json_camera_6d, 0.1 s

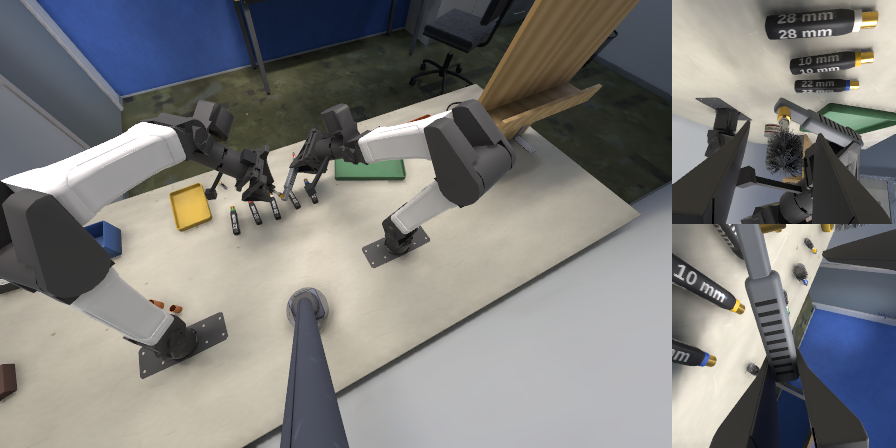R -120 -164 680, -78 -6 63, -57 -36 -74, 21. L -181 -91 621, 70 26 66, -5 -91 41, 58. Camera 626, 0 -47 -88
{"right": {"position": [-0.120, -0.164, 0.680], "rotation": [-0.265, 0.933, -0.244, -0.573, -0.355, -0.738], "gripper": 0.021}, "left": {"position": [-0.181, -0.091, 0.621], "rotation": [-0.707, 0.325, 0.628, -0.051, -0.909, 0.413], "gripper": 0.058}}

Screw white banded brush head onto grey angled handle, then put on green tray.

{"right": {"position": [-0.120, -0.164, 0.680], "rotation": [-0.265, 0.933, -0.244, -0.573, -0.355, -0.738], "gripper": 0.016}, "left": {"position": [-0.179, -0.088, 0.620], "rotation": [-0.629, 0.642, 0.439, -0.356, -0.739, 0.572], "gripper": 0.058}}
